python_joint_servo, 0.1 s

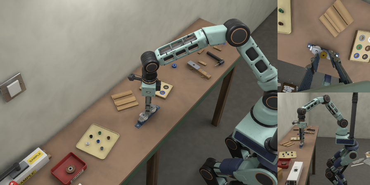R joints -21 36 32 81 -20 68 -164, 450 369 74, 1 0 -100, 63 -78 1, 39. Torso joints 258. Base. Camera -171 1079 1186, 47 -49 -73, -72 -69 0
arm.servo_j([-0.358, 0.635, 0.560, 1.421, -0.354, 1.181, -2.854])
arm.gripper.move(0.039)
torso.move(0.258)
base.move(0.000, 0.000, 0.000)

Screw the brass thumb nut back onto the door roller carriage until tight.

arm.servo_j([-0.308, 0.663, 0.645, 1.415, -0.413, 1.203, -3.004])
